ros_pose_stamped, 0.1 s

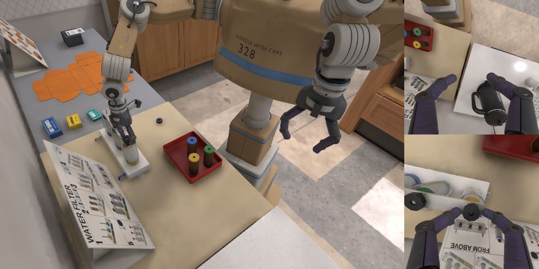R 479 -327 176, 0 0 -100, 17 99 0, 37, tips 0 -27 146, 0 27 146. L 406 237 462, 0 0 -100, -1 100 0, 54, tips 0 35 146, 0 -35 147. Base. Camera 871 255 888, -58 -37 -72, -56 82 4
right_pose: {position: {x: 0.4795, y: -0.3271, z: 0.1758}, orientation: {x: -0.084, y: -0.996, z: -0.002, w: 0.000}}
right_gripper: {position: 0.0373}
right_thumb: {thumb_x: 0.0000, thumb_y: -0.0274, thumb_z: 0.1458}
right_index: {index_x: 0.0000, index_y: 0.0265, index_z: 0.1463}
left_pose: {position: {x: 0.4056, y: 0.2373, z: 0.4625}, orientation: {x: 0.003, y: -1.000, z: -0.001, w: 0.002}}
left_gripper: {position: 0.0536}
left_thumb: {thumb_x: 0.0000, thumb_y: 0.0353, thumb_z: 0.1456}
left_index: {index_x: 0.0000, index_y: -0.0349, index_z: 0.1465}
base: {forward: 0.0000, left: 0.0000, turn_left: 0.000}

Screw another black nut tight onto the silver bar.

right_pose: {position: {x: 0.4793, y: -0.3274, z: 0.1758}, orientation: {x: 0.156, y: -0.988, z: -0.002, w: -0.001}}
right_gripper: {position: 0.0374}
right_thumb: {thumb_x: 0.0000, thumb_y: -0.0269, thumb_z: 0.1458}
right_index: {index_x: 0.0000, index_y: 0.0266, index_z: 0.1462}
left_gripper: {position: 0.0537}
left_thumb: {thumb_x: 0.0000, thumb_y: 0.0355, thumb_z: 0.1456}
left_index: {index_x: 0.0000, index_y: -0.0349, index_z: 0.1466}
